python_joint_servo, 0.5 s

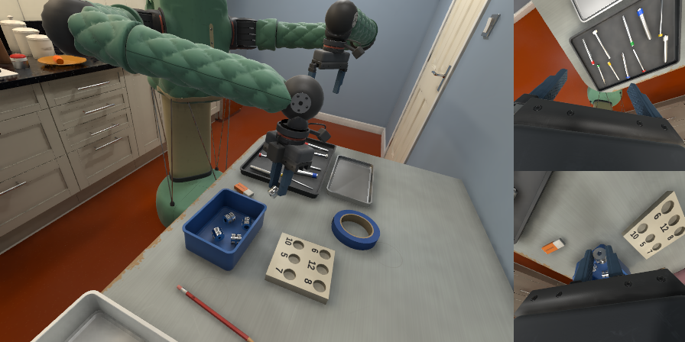R joints 98 22 -103 75 -87 85 -45, 944 -72 105, 5 -11 -99, 99 11 4, 23. L joints 99 54 -86 115 99 -98 62, 691 243 236, 0 0 -100, 0 -100 0, 110. Torso joints 591. Camera 1315 -371 463, -70 44 -56, 47 88 10
right.servo_j([1.702, 0.387, -1.791, 1.301, -1.525, 1.488, -0.778])
right.gripper.move(0.023)
left.servo_j([1.727, 0.944, -1.501, 2.008, 1.730, -1.707, 1.078])
left.gripper.move(0.110)
torso.move(0.591)

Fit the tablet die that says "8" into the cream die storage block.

right.servo_j([1.589, 0.424, -1.608, 1.094, -1.370, 1.241, -0.649])
right.gripper.move(0.000)
left.servo_j([1.727, 0.946, -1.501, 2.010, 1.730, -1.707, 1.078])
